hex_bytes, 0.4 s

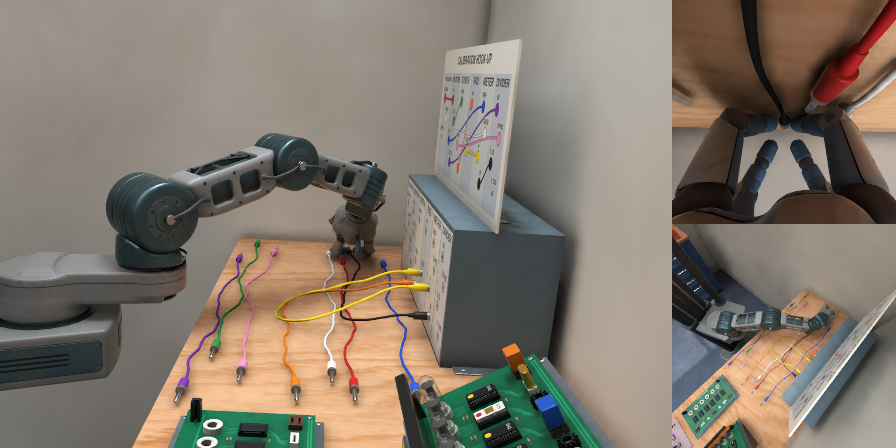R 60 419 1558, -7 65 75, -75 -53 39, 31, tips 0 -24 157, 24 0 157, 0 26 158, -25 0 157. Base. Camera 447, 1 23 97, 100 -6 0

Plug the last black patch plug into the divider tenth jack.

800800800800800800E5E80083E7E37BD8007D28007BA7DA8398007DA800800800
